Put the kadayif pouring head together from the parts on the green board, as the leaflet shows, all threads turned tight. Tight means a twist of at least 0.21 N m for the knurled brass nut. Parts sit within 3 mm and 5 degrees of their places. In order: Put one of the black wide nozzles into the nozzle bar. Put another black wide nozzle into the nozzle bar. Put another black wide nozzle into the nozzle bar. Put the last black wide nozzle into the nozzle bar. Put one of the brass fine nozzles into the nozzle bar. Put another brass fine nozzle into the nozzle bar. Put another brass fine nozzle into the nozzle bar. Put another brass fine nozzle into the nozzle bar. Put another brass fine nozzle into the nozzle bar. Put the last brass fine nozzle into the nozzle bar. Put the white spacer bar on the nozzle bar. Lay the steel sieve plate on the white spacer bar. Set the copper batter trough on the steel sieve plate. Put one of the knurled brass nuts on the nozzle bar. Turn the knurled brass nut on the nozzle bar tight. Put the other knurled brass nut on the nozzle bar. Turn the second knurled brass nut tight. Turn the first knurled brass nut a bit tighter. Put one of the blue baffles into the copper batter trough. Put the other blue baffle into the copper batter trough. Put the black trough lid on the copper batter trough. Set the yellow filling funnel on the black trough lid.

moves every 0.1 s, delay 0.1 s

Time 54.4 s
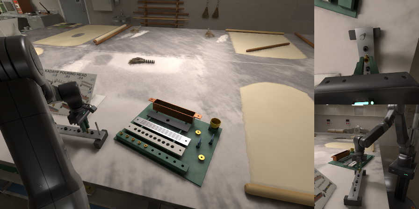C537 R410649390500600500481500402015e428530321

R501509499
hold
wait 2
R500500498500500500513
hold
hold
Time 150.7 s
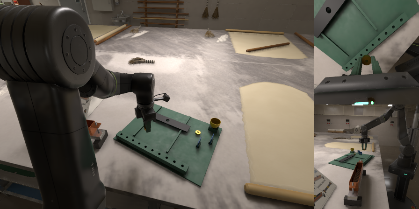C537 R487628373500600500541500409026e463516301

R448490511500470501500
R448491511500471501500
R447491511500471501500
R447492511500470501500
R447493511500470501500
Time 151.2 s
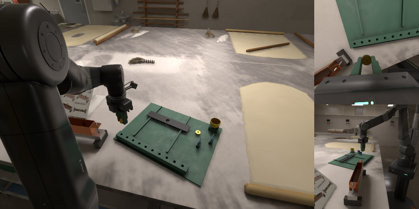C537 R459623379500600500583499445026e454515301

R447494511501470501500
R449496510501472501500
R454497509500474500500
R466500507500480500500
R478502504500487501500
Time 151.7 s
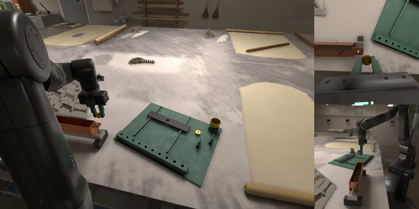C537 R432620385501600500600499496026e444518305

R490502501500494501500
hold
hold
hold
hold
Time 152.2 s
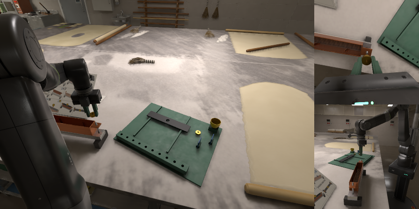C537 R426621387500600500600500508026e442519306

hold
R501498498
hold
R501499498
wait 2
R500513498
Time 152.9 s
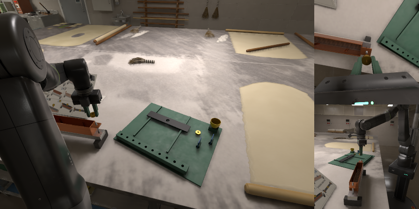C537 R426621386500600500600500508026e442519306

R500525498
R499523499
R500513499
R500507499
R500506498
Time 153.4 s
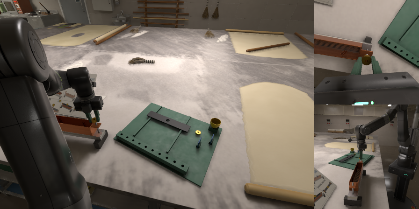C537 R426630386500600500600500508026e440521310

hold
R500501498
hold
hold
R500503498
R500507498500503500500
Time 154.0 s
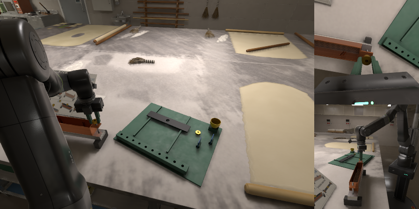C537 R426632386500600500600500508026e440521311

R500505499500522500500
R500501499500543500500
R500500498500552500500
R500500498500554500500
R500500498500554500500
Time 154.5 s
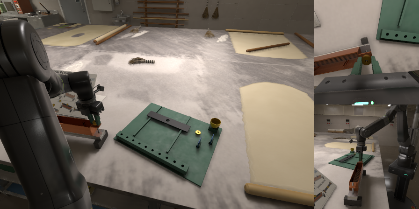C537 R426633386500600500590500457026e440522312

R500500498500554500500
R500500498500554500500
R500500498500554500500
R500500498500554500500
R501500497500554500500
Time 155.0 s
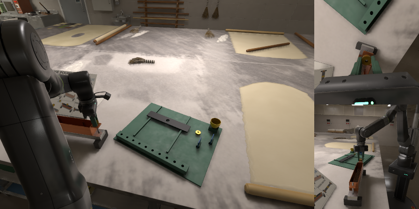C537 R426633386500600500512500401026e440522312

R501500497500554500500
R501500497500554500500
R500500497500554500500
R500500497500555500500
R500500497500555500500
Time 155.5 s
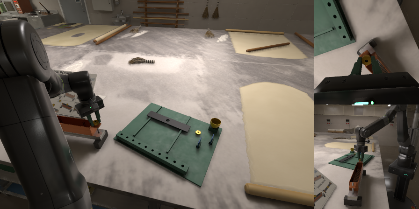C537 R426634387500600500422500437026e440522311

R500500496500554500500
R500500496500554500500
R500500496500554500500
R500500496499554500500
R499499496499554500500
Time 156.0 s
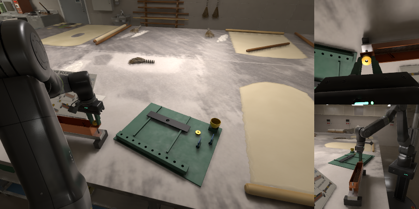C537 R426634387500600501405500533026e440522311

R499499496500554500500
R499499497500554501500
R499499497500554501500
R499499497500554501500
R499499497500554501500
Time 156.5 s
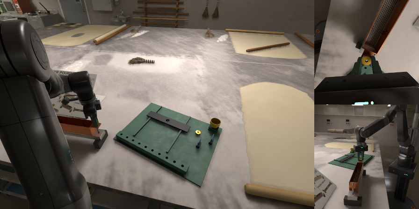C537 R427634386501600500477500597026e439522311

R499499497500554501500
R499499497500554501500
R499499498500550500511
R499499498500532500500
hold
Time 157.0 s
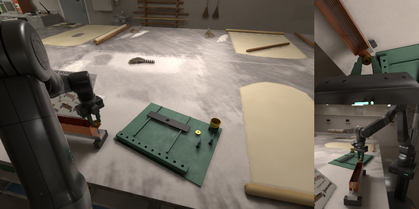C537 R427634386501600500569500573026e439522312

R499499498500502501500
hold
hold
R500499499500496500500
R500499499500478500500
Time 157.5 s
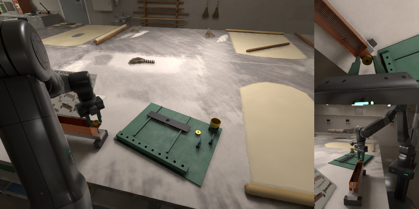C537 R426634386500600500576501565037e440522312

R500499499500459500500
R500499499501449500500
R500499498501447500500
R500499498500448500500
R500499499500448500500
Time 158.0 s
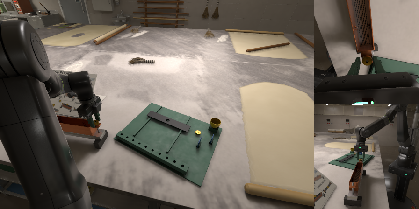C537 R426634386500600500515500599037e440522311

R501500499500448500500
R501500499500448500500
R500499499500448500500
R500499499500447500500
R500499499500447500500
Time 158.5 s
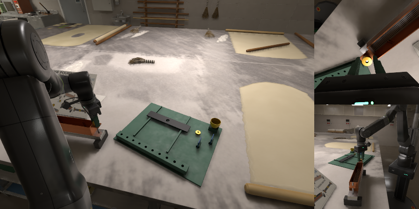C537 R426634386500600500427500568037e440522312

R500499499500448500500
R500499499500448500500
R500499498500448500500
R500499498500448500500
R500499499500448500500
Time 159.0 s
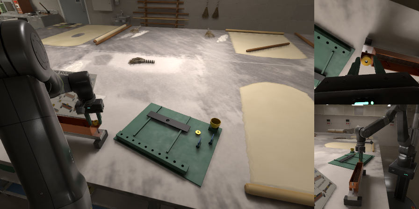C537 R426634386500600500403500476037e440522312

R500500499500447500500
R501500499500447500500
R500499499501448500500
R500499499501448500500
R500499498500448500500
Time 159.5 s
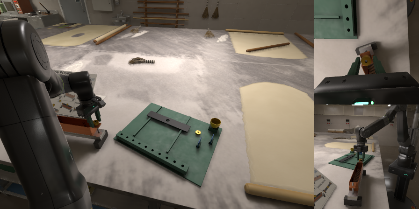C537 R426634386500600500466500406037e440522312

R500499499500448500500
R500499499500448500500
R500499499500447500500
R500499499500447500500
R501499499500448500500
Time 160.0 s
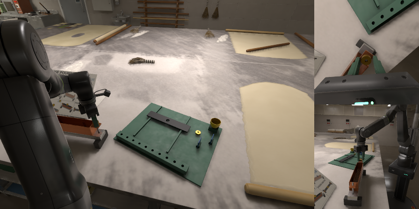C537 R426634386500600500559500419037e440522312

R501500498500448500500
R500500498500451500500
R500499499501469500500
R500499499
hold
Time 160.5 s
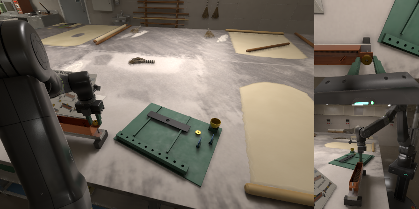C537 R426634386500600500600500491037e440522312

hold
R500499499500500500464
hold
hold
hold
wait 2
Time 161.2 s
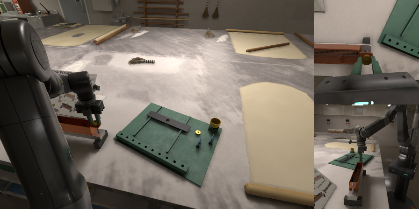C537 R426634386500600500600500492026e440522312

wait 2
R500499499500522501500
R500499499500544501500
R500499499500552500500
R500499499500552500500
R500499498500552500500
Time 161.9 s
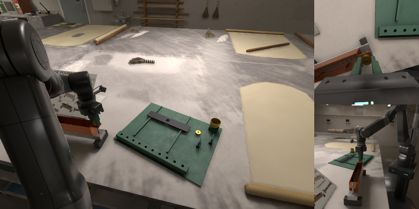C537 R426634386500600500583500444026e440522312

R500499498500552500500
R501499498500552500500
R501499498500553500500
R501499498500553500500
R501499497500552500500
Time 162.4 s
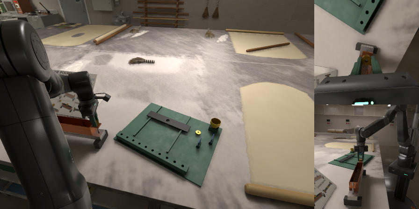C537 R426634386500600500500500400026e440522312

R501499497500552500500
R501499497500553500500
R501499497500553500500
R501499496500552500500
R500499496500552500500
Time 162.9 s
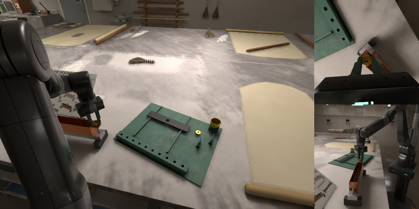C537 R426634387500600500417500445026e440522311

R500499496500553500500
R500499496499553500500
R500499496499552500500
R500499496499552500500
R499499496499552500500
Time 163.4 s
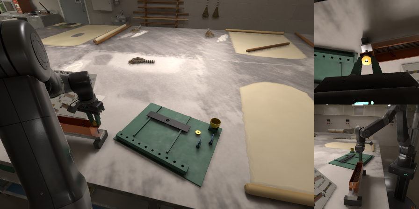C537 R426634387500600501408500538026e440522311

R499499496500552500500
R499499496500552501500
R499499496500553501500
R498499497500553501500
R498499497500552501500
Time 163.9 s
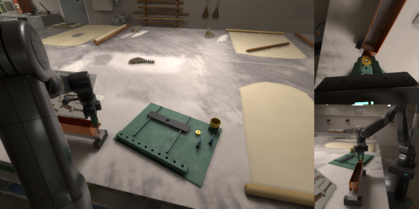C537 R427634386501600500481500598026e439522311

R498499497500552501500
R498499497500552501500
R498499498500549501511
R498499498500531501500
hold
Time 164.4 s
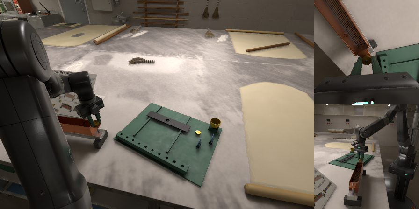C537 R427634386500600500569500572026e439522312

hold
hold
R501500499500500500500
R501500499500497500500
R500499499500478500500
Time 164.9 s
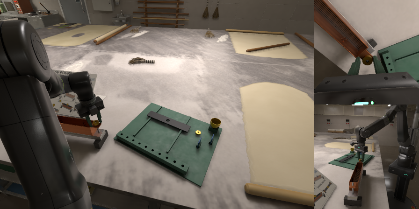C537 R426634386500600500576500565037e440522312

R500499499500458500500
R500499498500449500500
R500499498500448500500
R500499499500448500500
R500499499500448500500
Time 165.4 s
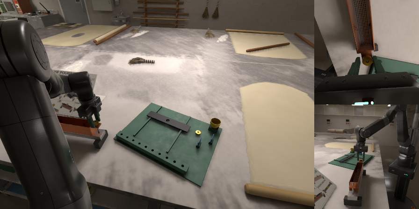C537 R426634386500600500515500599037e440522312

R500499499500448500500
R500499499500448500500
R501499499500447500500
R501500499500447500500
R500499498500448500500
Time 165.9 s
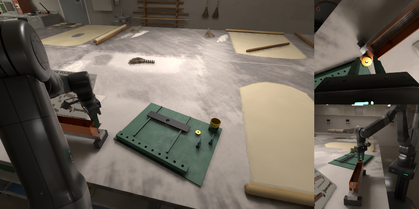C537 R426634386501600500426500568037e439522312

R500499498500448500500
R500499499500448500500
R500500499500448500500
R500499499500448500500
R500499499500447500500
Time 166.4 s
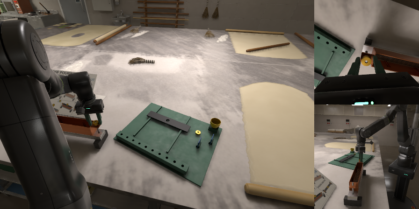C537 R426634386500600500403500477037e439522312

R500499499500447500500
R500499499500448500500
R501499499500448500500
R501499499500448500500
R500500498500448500500
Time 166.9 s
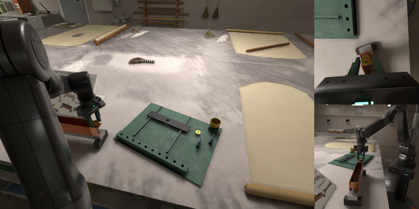C537 R426634386500600500466500406037e440522312

R500500498500448500500
R500499499500447500500
R500499499500447500500
R500499499501448500500
R500499498501448500500
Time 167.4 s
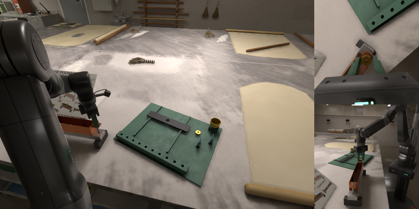C537 R426634386500600500559500420037e440522312

R500499498500448500500
R500499499500451500500
R500499499500469500500
hold
hold
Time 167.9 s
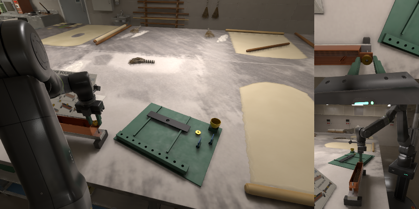C537 R426634386500600500600500491037e440522312

R500499499500500500464
hold
hold
hold
hold
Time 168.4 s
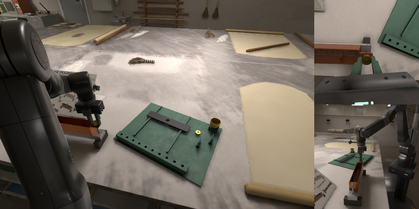C537 R426634386500600500600500493026e439522312

R500500499
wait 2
R500500499500522501500
R500500499500544501500
R500500499500552500500
R500500499500552500500
R500500499500553500500
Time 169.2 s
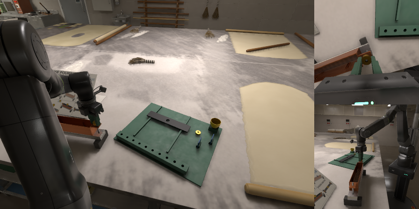C537 R426634386500600500583500445026e440522312

R501500499500553500500
R501500498500552500500
R501500498500552500500
R501500498500552500500
R501500497500553500500
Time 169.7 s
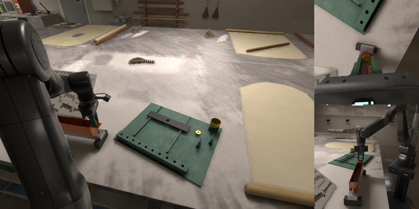C537 R426634386500600500500500400026e440522312

R501500497500553500500
R501500497500552500500
R501500496500552500500
R501500496499553500500
R501500496499553500500
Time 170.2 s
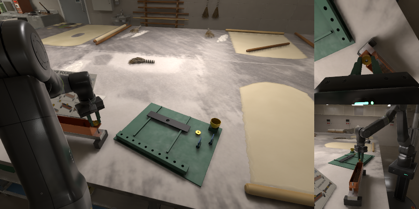C537 R426634387500600501417500444026e440522311

R500500496499552500500
R500500496499552500500
R500500496499552500500
R499500496499553500500
R499500496499553501500
